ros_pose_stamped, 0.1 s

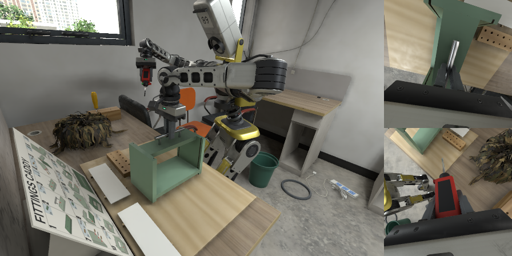R 385 -281 301, 13 53 -84, 96 -27 -2, 42. L 404 241 209, 0 0 -100, 40 -92 0, 11. Base. Camera 587 832 533, -38 -82 -43, -92 39 6
right_pose: {position: {x: 0.3846, y: -0.2812, z: 0.3008}, orientation: {x: -0.766, y: -0.578, z: -0.220, w: 0.177}}
right_gripper: {position: 0.0419}
left_pose: {position: {x: 0.4042, y: 0.2414, z: 0.2089}, orientation: {x: 0.979, y: 0.204, z: -0.002, w: 0.000}}
left_gripper: {position: 0.0111}
base: {forward: 0.0000, left: 0.0000, turn_left: 0.000}

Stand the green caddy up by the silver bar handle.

right_pose: {position: {x: 0.3841, y: -0.2817, z: 0.3015}, orientation: {x: -0.766, y: -0.577, z: -0.221, w: 0.177}}
right_gripper: {position: 0.0319}
left_pose: {position: {x: 0.4031, y: 0.2412, z: 0.2030}, orientation: {x: 0.979, y: 0.206, z: 0.000, w: 0.000}}
left_gripper: {position: 0.0020}
